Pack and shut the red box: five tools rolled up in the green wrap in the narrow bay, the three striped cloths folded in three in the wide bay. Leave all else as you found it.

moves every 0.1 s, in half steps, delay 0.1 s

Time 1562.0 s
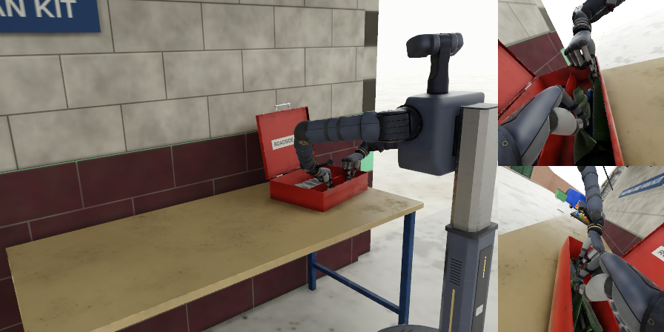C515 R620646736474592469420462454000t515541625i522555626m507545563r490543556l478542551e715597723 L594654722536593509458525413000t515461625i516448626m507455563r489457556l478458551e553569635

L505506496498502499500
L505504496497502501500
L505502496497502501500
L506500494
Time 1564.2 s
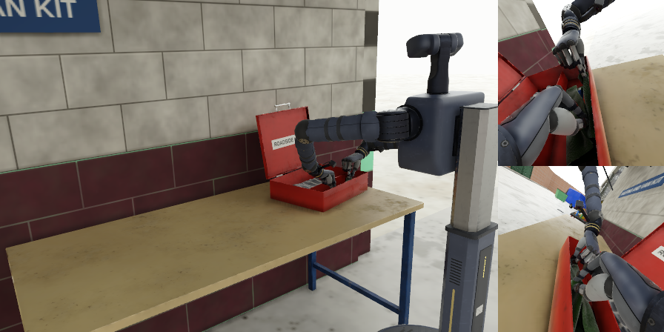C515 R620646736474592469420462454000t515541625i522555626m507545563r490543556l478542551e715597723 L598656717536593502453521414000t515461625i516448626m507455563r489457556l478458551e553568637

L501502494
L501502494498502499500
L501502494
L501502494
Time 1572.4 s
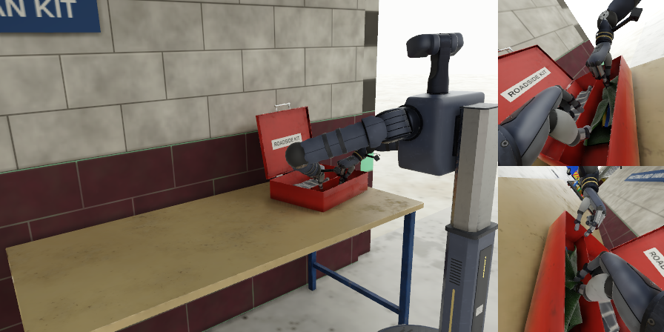C515 R612652740470595505413475457000t515541625i522555626m507545563r490543556l478542551e718597723 L581645711516588545479548415017t515476624i515431626m506456574r490460566l478461560e541583600

hold
hold
L503502499
hold
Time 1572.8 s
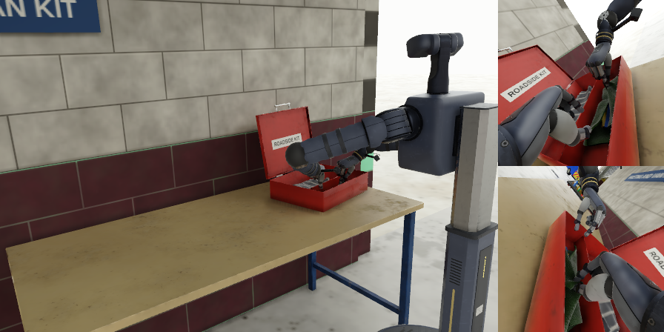C515 R612652740470595505413475457000t515541625i522555626m507545563r490543556l478542551e718597723 L581645711516588545479548415017t515476624i515431626m506456574r490460566l478461560e541583600

hold
hold
L493500503501506498500
L486498508503514499500
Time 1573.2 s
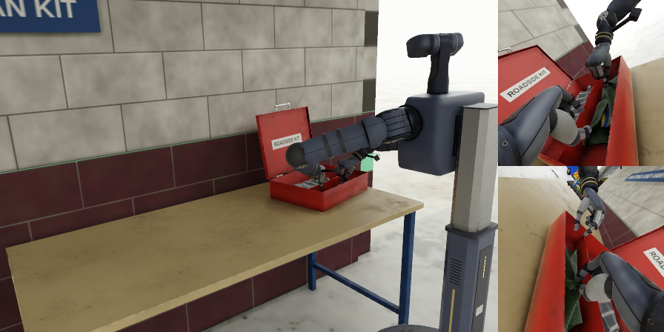C515 R612652740470595505413475457000t515541625i522555626m507545563r490543556l478542551e718597723 L581645710517588545478548415017t515476624i515431626m506456574r490460566l478461560e541583600

L479498511503520499500
L477498512504524498500
L476498513504526498500
L476500513503526499500
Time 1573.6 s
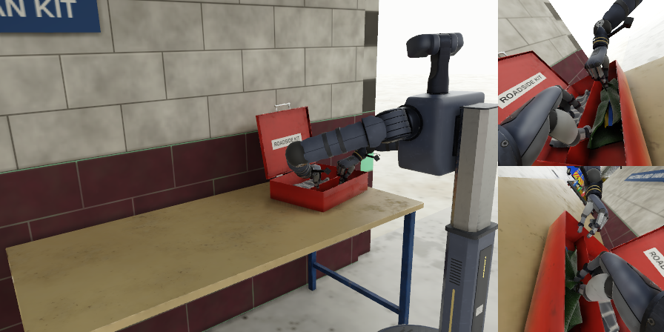C515 R612652740470595505413475457000t515541625i522555626m507545563r490543556l478542551e718597723 L577645713525586544466551421017t515476624i515431626m506456574r490460566l478461560e541582603

L478498510503524499500
L482498508504520498500
L486498508503516499500
L491500507501510498500
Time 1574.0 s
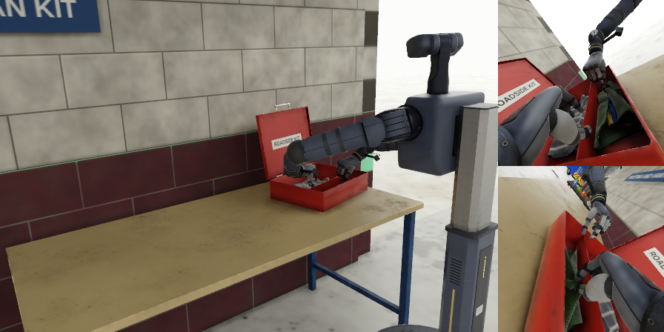C515 R612652740470595505413475457000t515541625i522555626m507545563r490543556l478542551e718597723 L573644715533585541454553429017t515476624i515431626m506456574r490460566l478461560e543582608

L495498504500504500500
L500500500500502500500
hold
hold
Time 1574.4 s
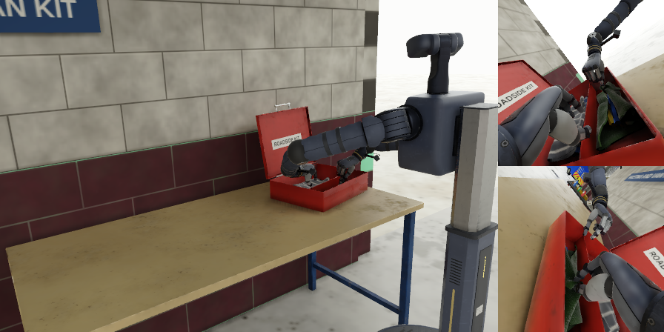C515 R612652740470595505413475457000t515541625i522555626m507545563r490543556l478542551e718597723 L572644716535585540451553431017t515476624i515431626m506456574r490460566l478461560e544582611

R498498503
R496496507
R495496509
R494496510
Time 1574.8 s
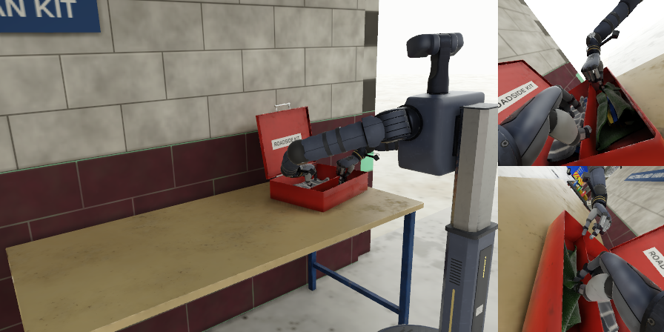C515 R611652741470595505413475457000t515541625i522555626m507545563r490543556l478542551e717597723 L572644716535585540451553431017t515476624i515431626m506456574r490460566l478461560e544582611

R493500512498500499500
R493502512495500497500
R493504512494498499500
R493504512494498499500
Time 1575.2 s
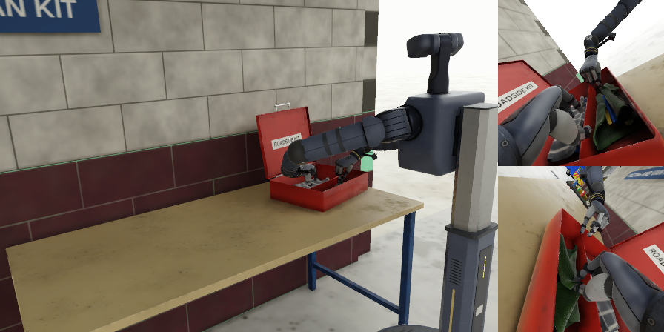C515 R610652744471596503413475457000t515541625i522555626m507545563r490543556l478542551e714597723 L572644716535585540451553431017t515476624i515431626m506456574r490460566l478461560e544582611

R495506509495498497500
R496504507497498498500
R496502507497500498500
R497502505
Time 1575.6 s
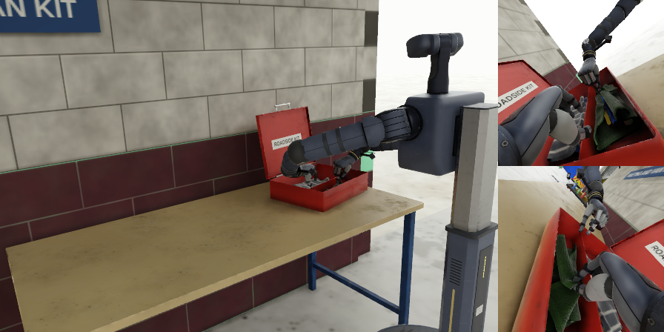C515 R609653745473596499413475457000t515541625i522555626m507545563r490543556l478542551e710598723 L572644716535585540451553431017t515476624i515431626m506456574r490460566l478461560e544582611

hold
hold
hold
hold
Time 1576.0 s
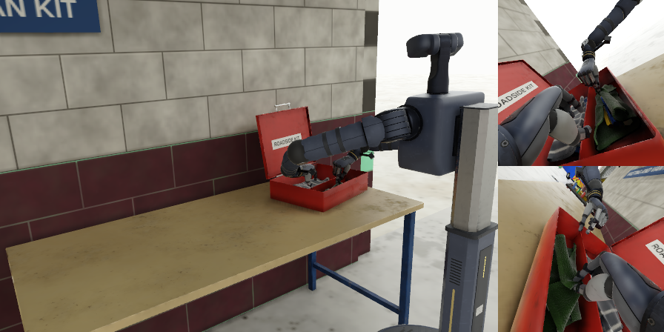C515 R608653746473596498413475458000t515541625i522555626m507545563r490543556l478542551e708598723 L572644716535585540451553431017t515476624i515431626m506456574r490460566l478461560e544582611

hold
hold
hold
hold
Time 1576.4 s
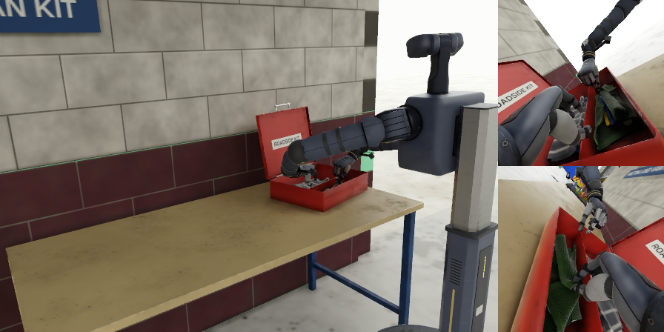C515 R608653746473596498413475458000t515541625i522555626m507545563r490543556l478542551e709598723 L572644716535585540451553431017t515476624i515431626m506456574r490460566l478461560e544582611

R500500500500498500500 L500500500i500502499
R504498498498496499500 L503504502501494505500t500498500i500504499
R509494493495496497500 L508510507503486511500t501493499i501509498m500500499r500500498l501500499
R513492489493494496500 L513514510502478515500t500499500i500501500m499500500r500500499l501500500
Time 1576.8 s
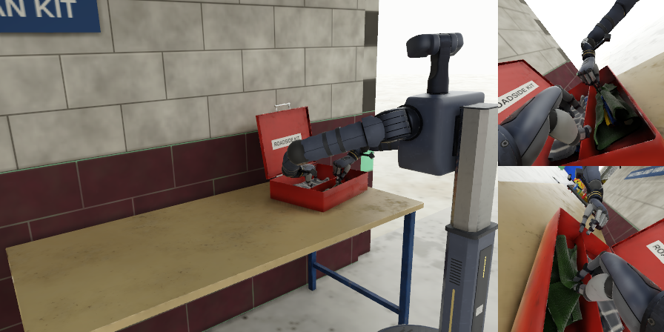C515 R609653746474596497414475456000t515541625i522555626m507545563r490543556l478542551e708598723 L572645716531585542452552429015t515475624i515434625m506456574r490460566l478461559e543582610

R516490484491492495500 L516516512503474518500t500493499i500506499m500500499r500500499l500500499
R518490485491492495500 L516516512505474519500t499501501i499496501m500500501r500500501l500500501
R518492485490492494500e504490505 L515518514505474519500
R518496485488490493500e497490505 L515518514505474519500
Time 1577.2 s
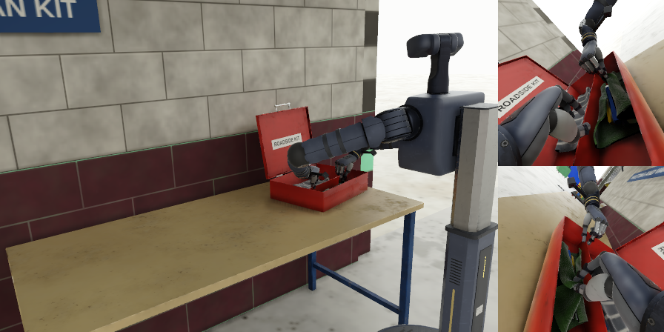C515 R613651742478597490415475453000t515541625i522555626m507545563r490543556l478542551e709597723 L575649719511587548459548423010t515471624i515436625m506456574r490460566l479461559e543584608

R517498487486490492500 L516518512505474519500t500501500
R515500486485488491500 L514520511502484513500
R515500486485488491500 L511520509500494504500
R514504488486488489500 L507520509
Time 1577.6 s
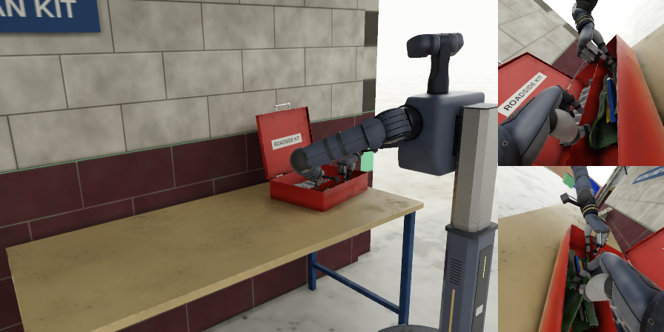C515 R617651739485596478418475449000t515541625i522555626m507545563r490543556l478542551e708595724 L577653722495586551466546418013t515473625i515434625m506456575r490460566l479461560e546589609

R512506488488488488500 L507518509
R507506492493488489500 L506512506
R503504495493492491500 L502508504
R502502497496496495500 L502504501
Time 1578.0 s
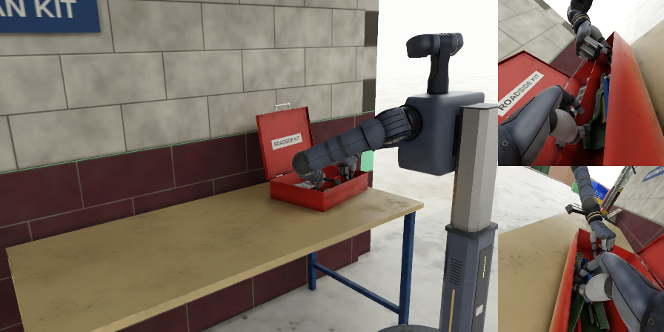C515 R619652736495595469420477444000t515541625i522555626m507545563r490543556l478542551e702595724 L578656723495586550466546418013t515473624i515434625m506456575r490460566l479461560e548593611

hold
hold
hold
hold
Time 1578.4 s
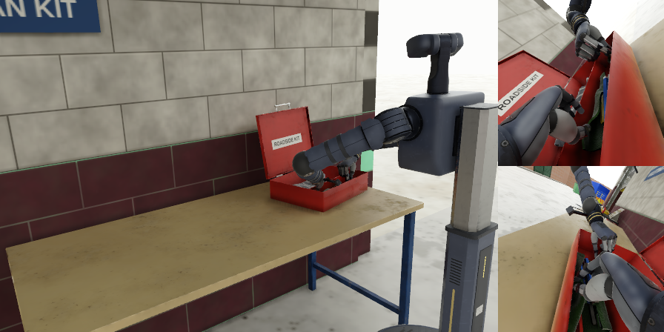C515 R619652736496595468421478443000t515541625i522555626m507545563r490543556l478542551e700594724 L578657723495586550466546418013t515473624i515434625m506456575r490460566l479461560e548593611

hold
hold
hold
hold
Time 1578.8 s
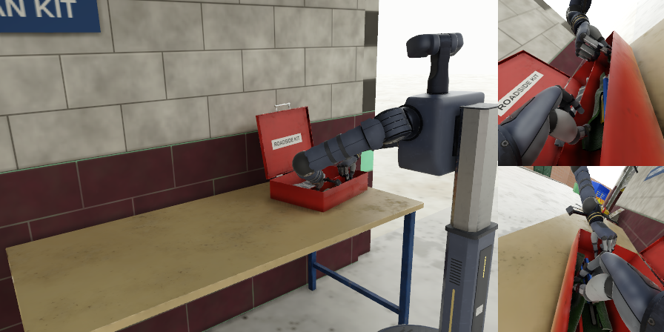C515 R619652736496595468421478443000t515541625i522555626m507545563r490543556l478542551e700594724 L578657723495586550466546418013t515473624i515434625m506456575r490460566l479461560e548593611

hold
hold
hold
L500502500
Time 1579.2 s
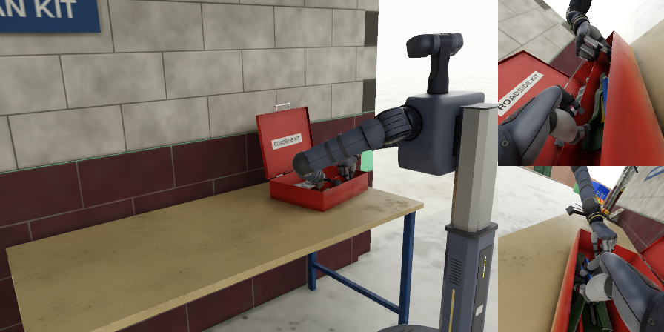C515 R619652736496595468421478443000t515541625i522555626m507545563r490543556l478542551e700594724 L578657723495586550466546418013t515473624i515434625m506456575r490460566l479461560e548593611

L502506501503500499500
L503508502
L501510503503500499500
L500510504503500499500
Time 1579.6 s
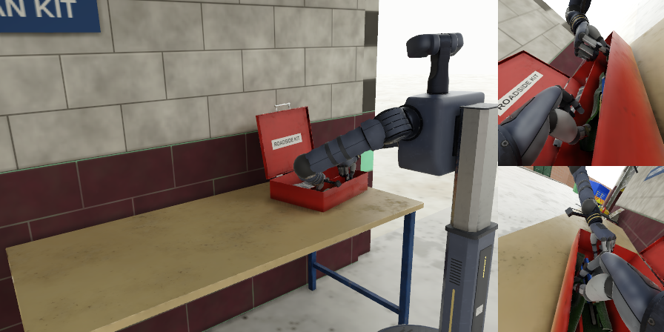C515 R619652736496595468421478444000t515541625i522555626m507545563r490543556l478542551e700594724 L579658724495585552466547419013t515473624i515434625m506456575r490460566l479461560e549596610

L501512503503500499500
L502510504503500499500
L503510502503500499500
L503510502
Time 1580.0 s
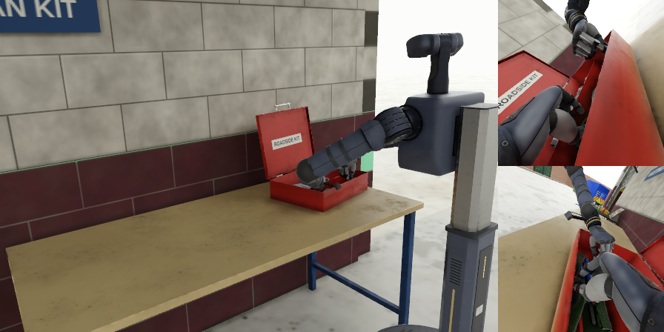C515 R619652736496595468421478444000t515541625i522555626m507545563r490543556l478542551e700594724 L579660725495584553466549420013t515473624i515434625m506456575r490460566l479461560e552600609

L502510504503500499500
L501508505
L504508505
L506506506
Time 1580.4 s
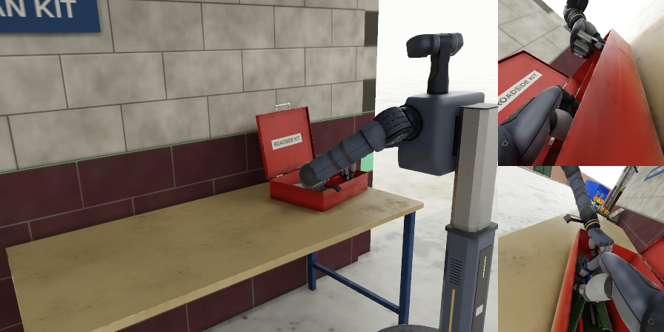C515 R619652736496595468421478444000t515541625i522555626m507545563r490543556l478542551e700594724 L579662726496584555467550420013t515473624i515434625m506456575r490460566l479461560e554604609

L507506509
L507504509
L507502509
L508500507
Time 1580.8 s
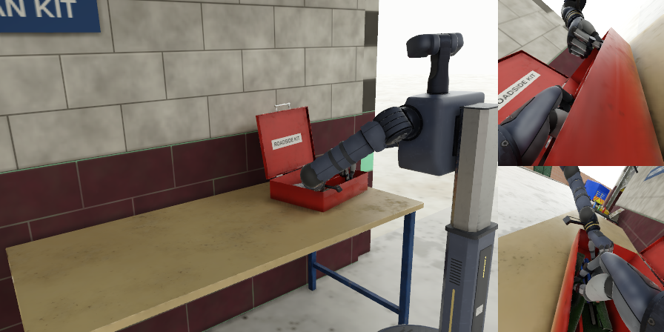C515 R619652736496595468421478444000t515541625i522555626m507545563r490543556l478542551e700594724 L581663727496584554466550420013t515473624i515434625m506456575r490460566l479461560e555605611

L508498507
L508498510
L508500510
L508500507
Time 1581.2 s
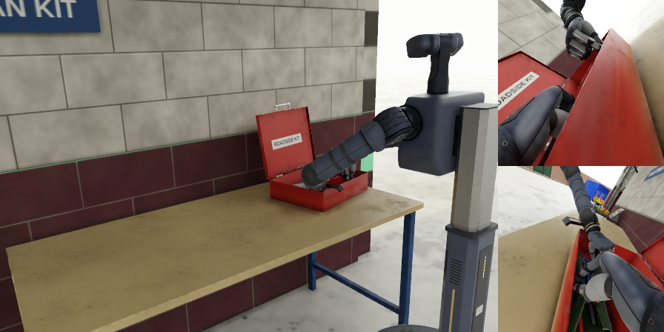C515 R619652736496595468421478443000t515541625i522555626m507545563r490543556l478542551e700594724 L583663729496584555467550420013t515473624i515434625m506456575r490460566l479461560e556605613

L508500507
L509500508
L509498508
L508498510
